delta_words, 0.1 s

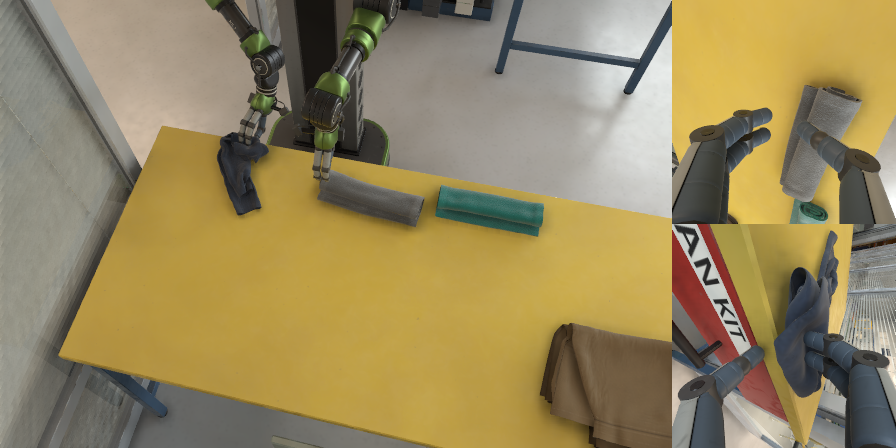R -301 1525 1100, -37 50 -78, -21 -87 -45, 40, tips 0 -29 145, 12 28 146, -12 28 146. L -74 1385 900, -9 93 -36, 22 37 90, 26, tips 0 22 146, 12 -20 147, -12 -21 147. Base. Camera 2328, -3 88 47, 100 3 0

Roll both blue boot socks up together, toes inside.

R down 3 near 1 tipaway 0t500500501i500500500m500500500 L right 0 close 1t500500500i500500500m500500500 B500500500
